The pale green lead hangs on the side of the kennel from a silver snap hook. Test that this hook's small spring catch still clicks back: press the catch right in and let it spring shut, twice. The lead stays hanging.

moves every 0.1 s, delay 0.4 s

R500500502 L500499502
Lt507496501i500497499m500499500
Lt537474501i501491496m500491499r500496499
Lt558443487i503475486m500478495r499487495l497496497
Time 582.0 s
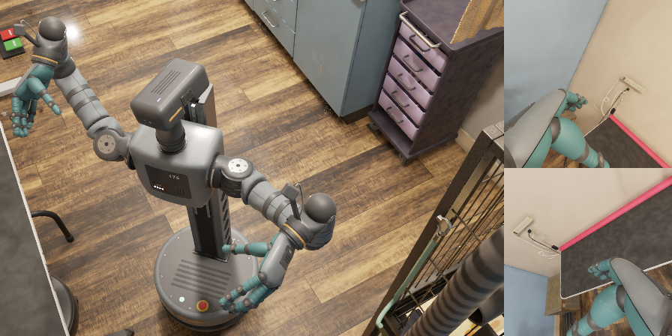C556 R371735444537538415411541480096t515488623i521606624m504606625r487607622l472604602e359765518 L486736350409540493497511599096t515512623i521394624m504394625r487393622l472396602e533783397

Lt550418467i505470479m500461483r497472485l494491493
Lt510412453i505472478m500465479r496469480l490484486
Lt485439464i503484485r496479484l491484485
Li501495495m501491491l494492492
Lt488491496i500499499m501499499
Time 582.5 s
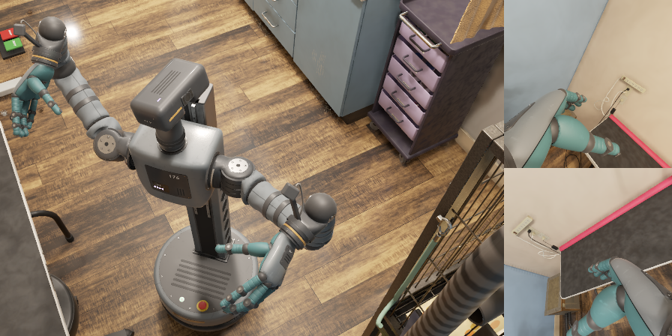C556 R371735444537538415411541480096t515488623i521606624m504606625r487607622l472604602e359765518 L486735350409540493497511599082t565475619i523379617m504377623r487384619l471395602e533783397

Lt494502506i501510509m500523516r501512510l499501501
Lt491511513i502516513m500581519r504560521l503525513
Lt484517516i502527518m501606480r507598493l511566505
Lt477517511m501581443r506586451l516577471
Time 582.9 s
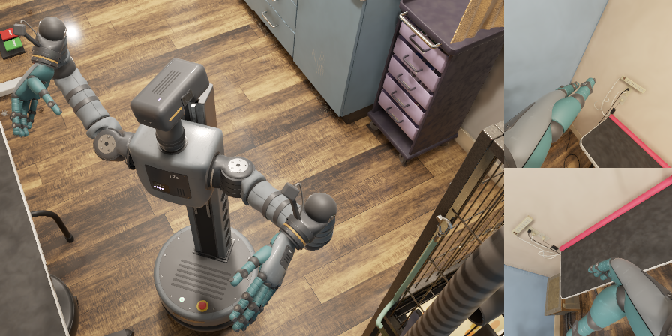C556 R371735444537538415411541480096t515488623i521606624m504606625r487607622l472604602e359765518 L486735350409540493497511599032t561400577i527359600m504348603r483358600l462381591e533783397

Lt484512506i501513507r505543440l511551452
L500500501t491506502i500506503r501507463l507515462
Lt497502501m500499493l503500486
Lt499502500m500499497r500500496l501499495
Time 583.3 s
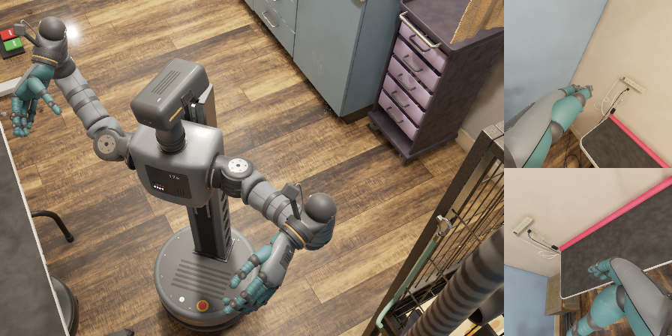C556 R371735444537538415411541480096t515488623i521606624m504606625r487607622l472604602e359765518 L486735350409540493497511599000t547412592i529381617m505447607r487441611l470431604e533783397

L504497503499498499500l501500498
L509493506499494497500r500500499l500500498
L516488510499490494500l500500498
L521485512498487492500
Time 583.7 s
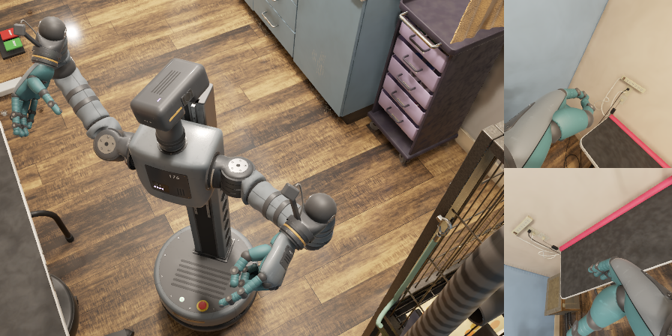C556 R371735444537538415411541480096t515488623i521606624m504606625r487607622l472604602e359765518 L486736350409540493497511599000t533420595i529390621m505460565r490463560l478463558e533783397

L523484512497485491500l500499499
L523485512497485491500
L524485512498485491500
L524486512498485491500e501480511
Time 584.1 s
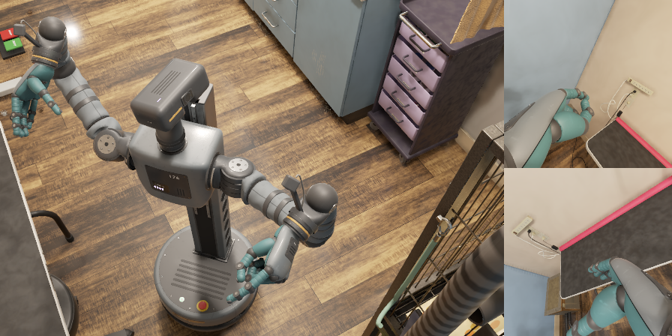C556 R371735444537538415411541480096t515488623i521606624m504606625r487607622l472604602e359765518 L491732352413546482487513598000t533422595i529390621m505460564r490463558l478463555e534778399

L524486513498485490500e505482517
L524487513497485490500e505484516
L524488513497485491500e503486514
L524488512498484491500e502487514
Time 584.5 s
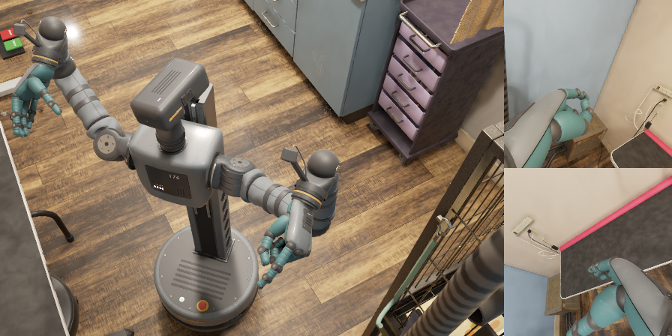C556 R371735444537538415411541480096t515488623i521606624m504606625r487607622l472604602e359765518 L502726356426556462467519592000t533422595i529390621m505460564r490463558l478462554e534770403

L524489512498484491500
L524489512497485491500
L524490512497485491500
L525491513498485491500
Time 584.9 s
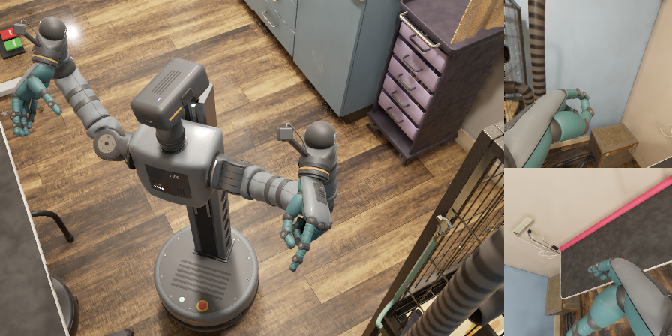C556 R371735444537538415411541480096t515488623i521606624m504606625r487607622l472604602e359765518 L514721360446564445450529582000t533422595i529390621m505460564r490463558l478462554e535763409

L525492513498485491500
L525493513497485491500e505498510
L525494514497485491500e507500511
L526495514498485491500
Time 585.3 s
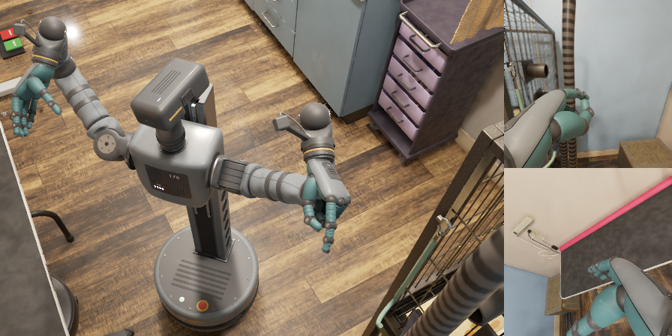C556 R371735444537538415411541480096t515488623i521606624m504606625r487607622l472604602e359765518 L525717364467567433438538569000t533422595i529390621m505460564r490463558l478462554e535760412

L525496515498485490500
L525497515498484490500
L525498516498485491500
L525499517497485491500e505509499
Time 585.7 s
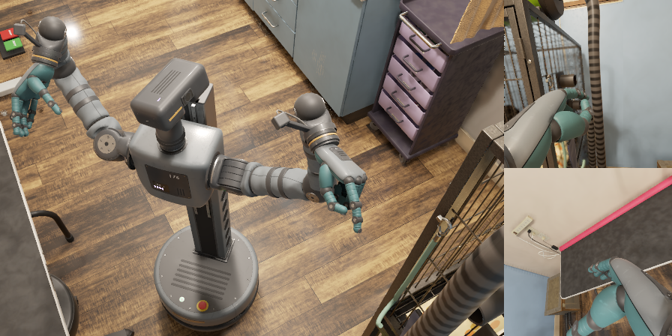C556 R371735444537538415411541480096t515488623i521606624m504606625r487607622l472604602e359765518 L539713371496567426429551550000t533422595i529390621m505460564r490463558l478462554e537759417

L523500516498486492500e503510495
L520501514498488493500e503509496
L515501512499490494500e504509498
L511501509499493496500
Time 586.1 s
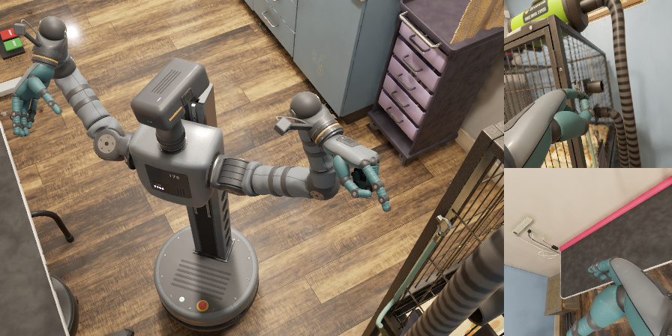C556 R371735444537538415411541480096t515488623i521606624m504606625r487607622l472604602e359765518 L551712378522563426428562531000t533422595i529390621m505460564r490463558l478462554e540762418

L506500506499496497500
hold
hold
hold
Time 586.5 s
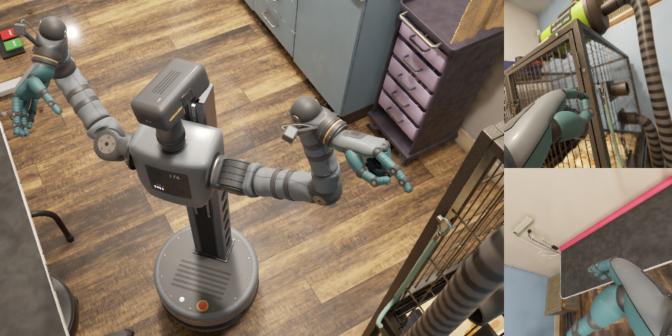C556 R371735444537538415411541480096t515488623i521606624m504606625r487607622l472604602e359765518 L560713384541558430430570517000t533422595i529390621m505460564r490463558l478462554e541765417

hold
L501495487500499500500
L503491473500498500500
L505491468
L508494472
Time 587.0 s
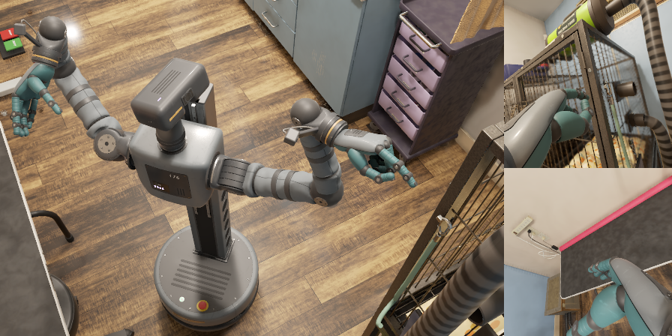C556 R371735444537538415411541480096t515488623i521606624m504606625r487607622l472604602e359765518 L561713385544557431432571515000t533422595i529390621m505460564r490463558l478462554e542766417

L509498479
L508501485
L506503489
L504503492
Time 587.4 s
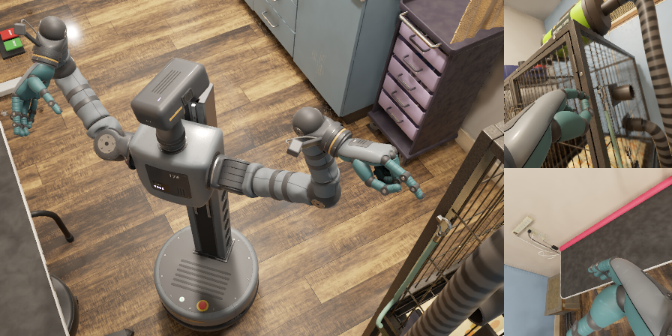C556 R371735444537538415411541480096t515488623i521606624m504606625r487607622l472604602e359765518 L564709374545558432431571514000t533422595i529390621m505460564r490463558l478462554e539764414

L504504493
L506507490
L508509487
L509510486502500502500i501500500
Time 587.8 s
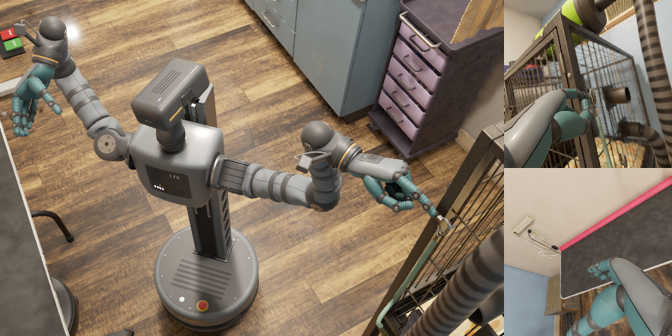C556 R371735445537538415411541480096t515488623i521606624m504606625r487607622l472604602e359765518 L567710367545557431431571514000t533422595i528390622m505460564r490463558l478462554e539765413

L510510486
L510509486i501504501
L509509488
Li501504502
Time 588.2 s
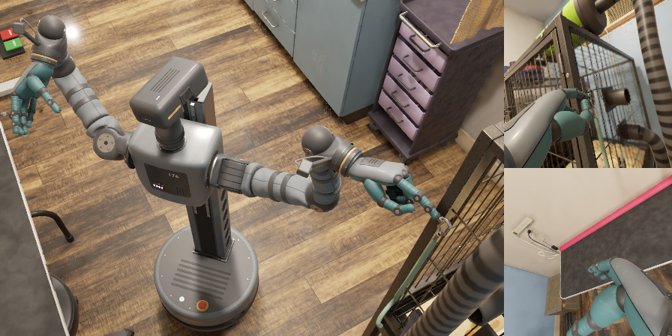C556 R370735446537538415411541480096t515488623i521606624m504606625r487607622l472604602e359765518 L567710365546554430432573512000t533422595i529388621m505460564r490463558l478462554e540767413

Li501504502
hold
L507509492i501505502
L499504506
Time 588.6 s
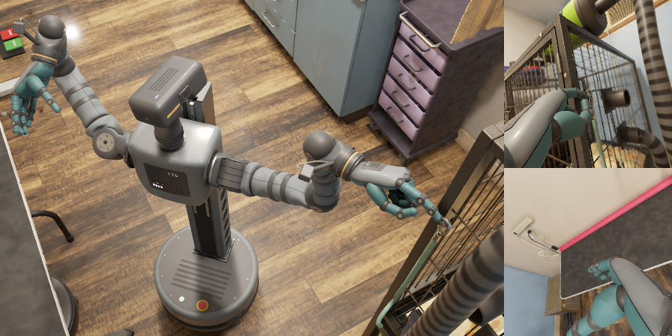C556 R370735446537537415411541480096t515488623i521606624m504606625r487607622l472604602e359764518 L568710364547553429433573510000t533422595i528388620m505460564r490463558l478462554e540768412

L491499520i501506502
L490496520e496486506
L493495513i500502501
L496496506i499498499
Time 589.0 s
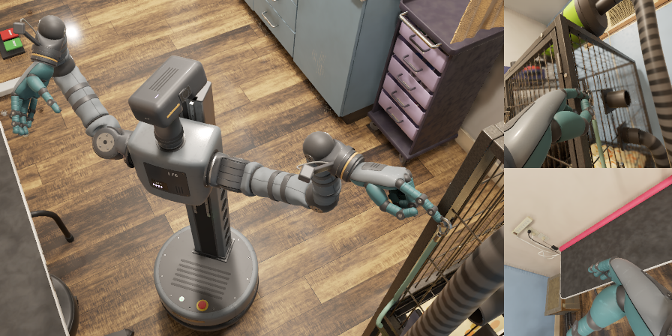C556 R370735445537538415411541480096t515488623i521606624m504606625r487607622l472604602e360764518 L568710364547553430433573510000t533422595i529388620m505460564r490463558l478462554e540768412

L499499499i499497499
L503501495
L505502492
L505503491
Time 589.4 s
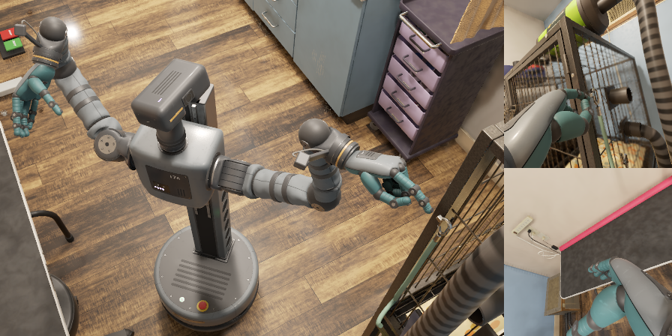C556 R371735444537538415411541480096t515488623i521606624m504606625r487607622l472604602e359765518 L565709370545557431431571513000t533422595i529393623m505460564r490463558l478462554e539764414

R500500500 L504503492
L503504493
L505507490
L507508487i502499499
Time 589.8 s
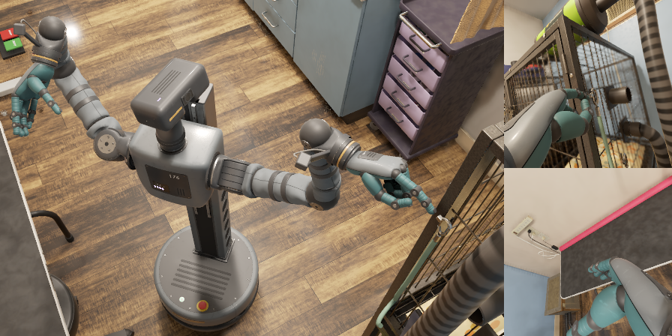C556 R371735444537538415411541480096t515488623i521606624m504606625r487607622l472604602e359765518 L566710368545557432431571514000t533422595i529391622m505460564r490463558l478462554e539764414

L509509485i502499500
L510510484
L510510485i502502501
hold
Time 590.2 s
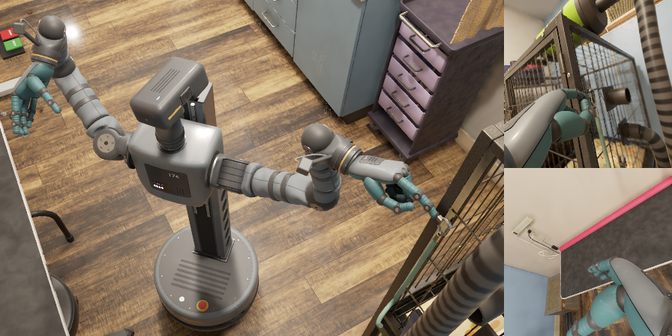C556 R370735445537538415411541480096t515488623i521606624m504606625r487607622l472604602e359765518 L567710366546555430432572512000t533422595i528390621m505460564r490463558l478462554e540767413

Li502504501
hold
R502500496 Li502505502
Li503504502
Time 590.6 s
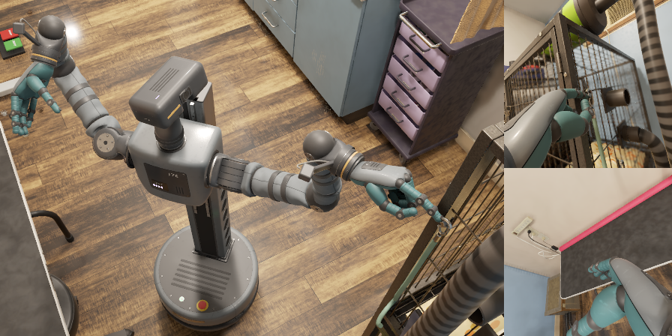C556 R370735446537537415411541480096t515488623i521606624m504606625r487607622l472604602e359764518 L568710364547553430433573511000t533422595i528388620m505460564r490463558l478462554e540768413

Li503505502e496497495
Li503505502e493498490
Li502505502e491499488
Li502505502e489498487
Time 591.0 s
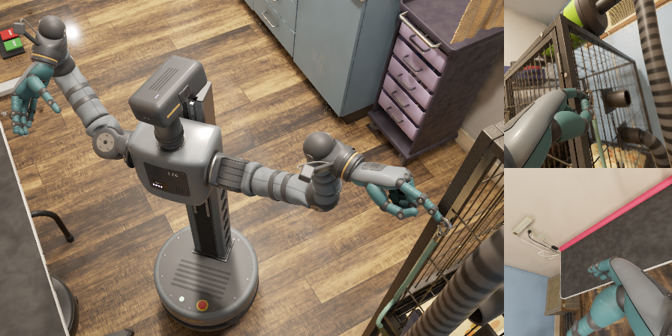C556 R370735445537538415411541480096t515488623i521606624m504606625r487607622l472604602e359764518 L568710364547552429433574510000t533422595i528388620m505460564r490463558l478462554e540768413

Li502506502e488497486
Le487496485
Le486496485
L506510488i502506502e485496486
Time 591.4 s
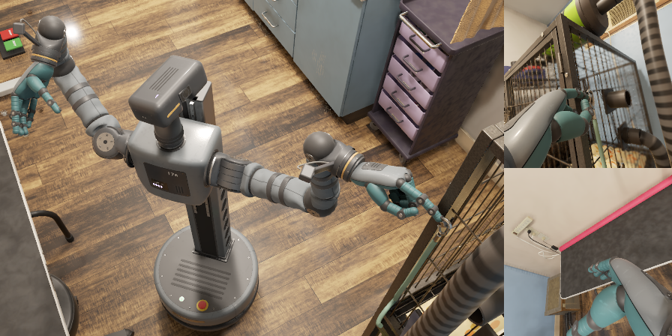C556 R370735445537538415411541480096t515488623i521606624m504606625r487607622l472604602e359764518 L568710364547552429433574509000t533422595i529389621m505460564r490463558l478462554e539769410

Le484495486
Li501507503e482494485
Le480493485
Le479492486
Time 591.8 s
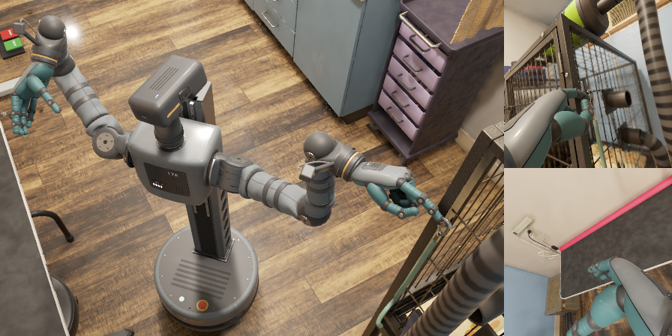C556 R370735445537538415411541480096t515488623i521606624m504606625r487607622l472604602e359764518 L569710364548552429433574509000t533422595i529389621m505460564r490463558l478462554e534770402

Le479491488
Le478490489
Le477489490
Le476488491
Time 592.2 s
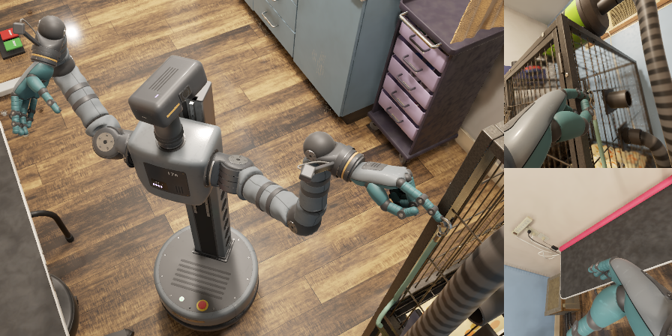C556 R370735445537538415411541480096t515488623i521606624m504606625r487607622l472604602e359764518 L569710364548552429433574509000t533422595i529389621m505460564r490463558l478462554e527770396

Le475487493
Le475486495
Le475485497
Li500506502e475484498
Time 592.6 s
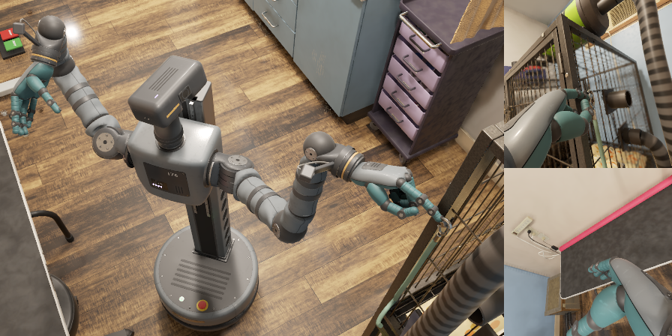C556 R370735445537538415411541480096t515488623i521606624m504606625r487607622l472604602e360764518 L569710364548552429433574509000t533422595i529390621m505460564r490463558l478462554e518768391

L506510488e475484500
Le476482503
Li500507502e477482505
L504508493e479481507
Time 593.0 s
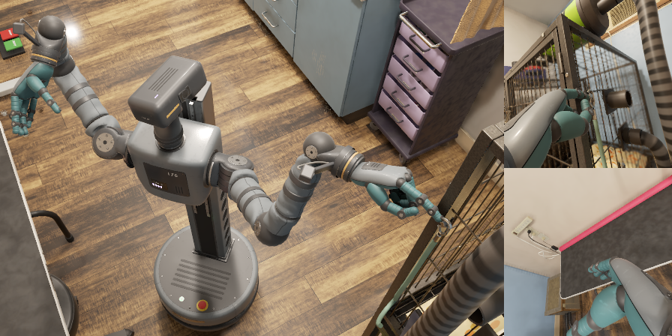C556 R370735445537538415411541480096t515488623i521606624m504606625r487607622l472604602e360764518 L569710364548552429433574509000t533422595i529389621m505460564r490463558l478462554e507764388

L496503508e484480510
L486498523506503505500i499509503
L475498529505509507500
L467498529504514509500i500499500
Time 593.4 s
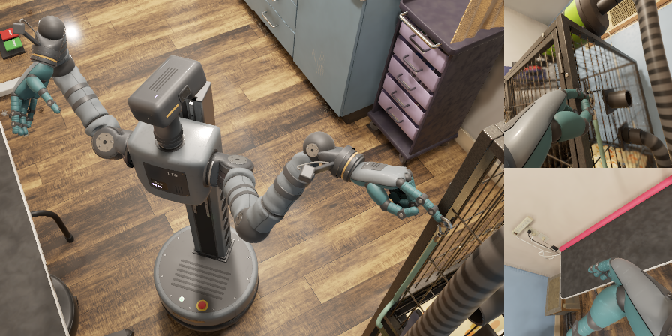C556 R370735445537538415411541480096t515488623i521606624m504606625r487607622l472604602e360764518 L569710364548552429433574509000t533422595i529389621m505460564r490463558l478462554e499760388

L463501523503516510500i500495498
L463504514503516510500i500494498
L465506506503515510500
L468506501503514509500
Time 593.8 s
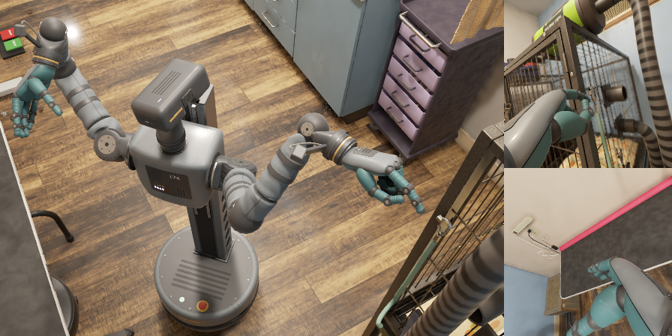C556 R371735444537538415411541480096t515488623i521606624m504606625r487607622l472604602e359765518 L561710372537559428430568520000t533422595i529397623m505460564r490463558l478462554e493752392

L475506499502512507500
L483504499502509505500
L492502500501505503500
hold
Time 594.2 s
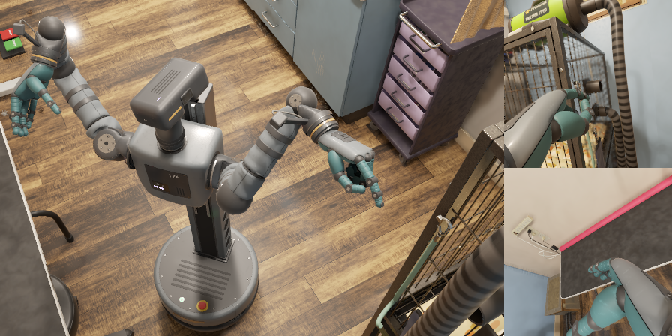C556 R370735444537538415411541480096t515488623i521606624m504606625r487607622l472604602e359765518 L541712377508566425428556541000t533422595i529391621m505460564r490463558l478462554e486743400

L501500501
hold
hold
hold
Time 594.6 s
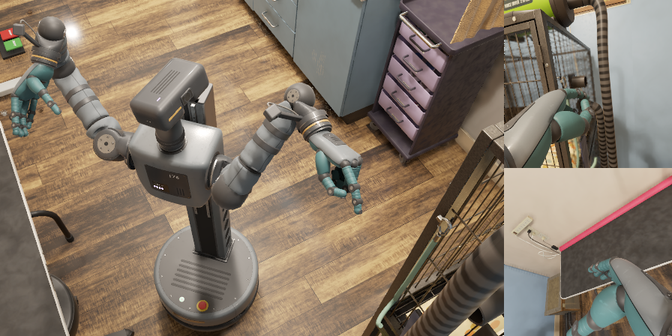C556 R370735444537538415411541480096t515488623i521606624m504606625r487607622l472604602e359765518 L536714377499567426429551548000t533422595i529390621m505460564r490463558l478462554e485742401

L501500501
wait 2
L501500501
Lt499509511i498500501m500502507r500501502
Lt496534527i496502502m500497530r500503517l501504508
L501500501t490562530i494503502m499473553r498484551l501500533
Lt487569519i494504502m499441552r497452560l497471552
Lt486555504m499445530r497429542l492438541
Lt491534496m500466508r499444513l492438515
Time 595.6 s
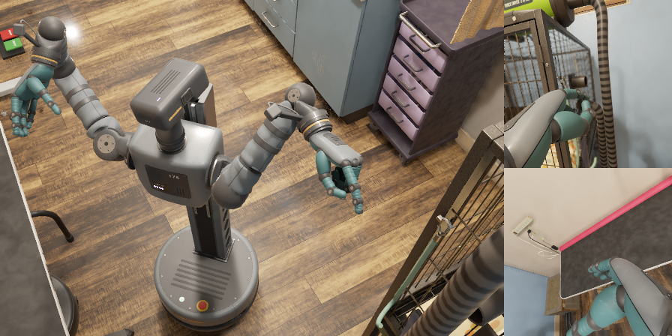C556 R370735444537538415411541480096t515488623i521606624m504606625r487607622l472604602e359765518 L536714377499567426429551548000t532432607i527390622m505462574r490465563l478463556e485742401

Lt495517496m500482500l498463496
Lr500492498l500485493
Lm500493499l501493496
Ll500495497
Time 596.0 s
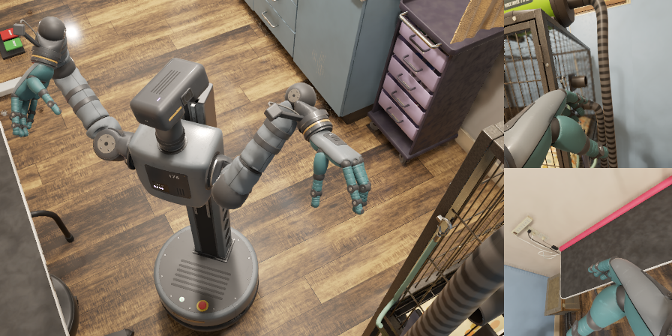C556 R370735444537538415411541480096t515488623i521606624m504606625r487607622l472604602e359765518 L537714377499567426429551548090t517504625i521394624m504404626r487401624l472411609e485742401

hold
Ll499496498
hold
hold
hold
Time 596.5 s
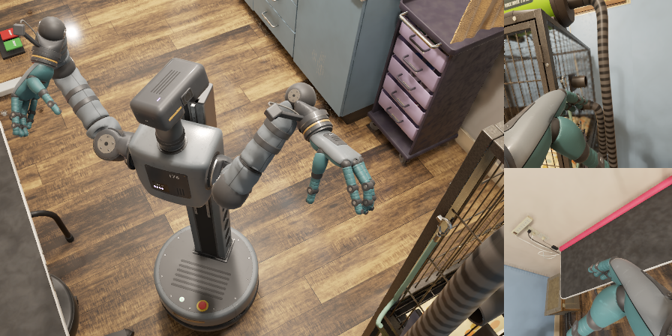C556 R370735444537538415411541480096t515488623i521606624m504606625r487607622l472604602e359765518 L537714377499567426429551548096t515512623i521394624m504394625r487394622l473399604e485742401

hold
hold
hold
hold
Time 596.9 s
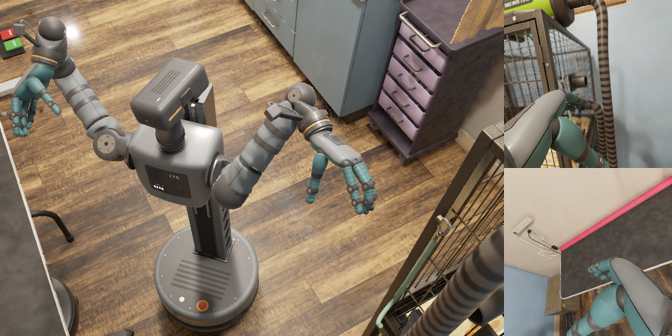C556 R370735444537538415411541480096t515488623i521606624m504606625r487607622l472604602e359765518 L537714377499567426429551548096t515512623i521394624m504394625r487394622l472396602e485742401

hold
hold
hold
hold
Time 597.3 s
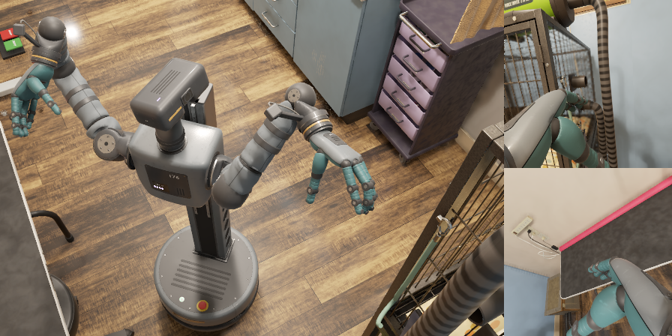C556 R370735444537538415411541480096t515488623i521606624m504606625r487607622l472604602e359765518 L536714377499567426429551548096t515512623i521394624m504394625r487394622l472396602e485742401

hold
hold
hold
hold
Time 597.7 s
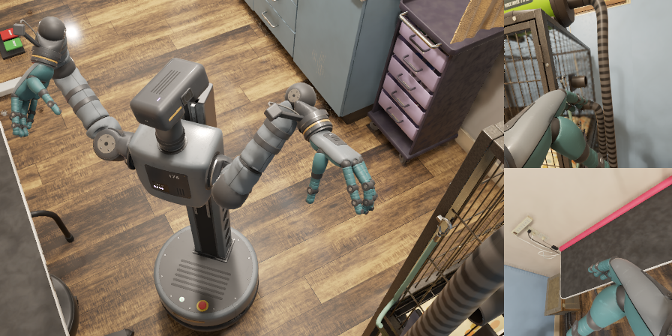C556 R370735444537538415411541480096t515488623i521606624m504606625r487607622l472604602e359765518 L536714377499567426429551548096t515512623i521394624m504394625r487394622l472396602e485742401

done
